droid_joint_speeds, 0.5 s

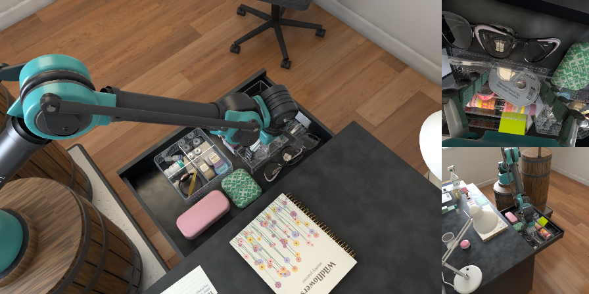R joints -72 56 130 8 92 -107, 413 697 39, -14 0 -99, -1 -100 0, 111. Camera 792 329 1004, -42 24 -87, 62 78 -9

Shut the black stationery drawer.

[0.00, -0.19, -0.21, -0.01, -0.01, 0.00, 0.05]
